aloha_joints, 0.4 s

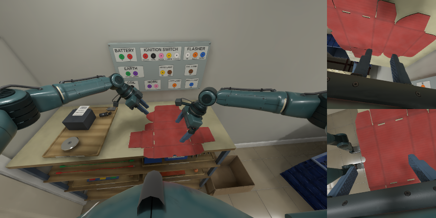R joints 85 46 -99 104 99 -58 -37, 444 -112 121, -1 42 -91, 100 1 0, 106. L joints 87 25 -101 65 124 -58 -63, 578 53 145, 0 -57 -82, 100 0 1, 39. Torso joints 478. Base. Camera 112 -6 553, 75 -6 -66, -7 -100 0
[1.521, 0.443, -1.756, 1.132, 2.166, -1.015, -1.099, 0.35, 1.491, 0.810, -1.735, 1.820, 1.727, -1.012, -0.652, 0.96, 0.478, 0.000, 0.000, 0.000]

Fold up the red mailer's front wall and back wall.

[1.522, 0.444, -1.756, 1.136, 2.164, -1.014, -1.095, 0.00, 1.349, 0.655, -1.760, 1.594, 1.688, -0.916, -0.748, 0.48, 0.478, 0.000, 0.000, 0.000]
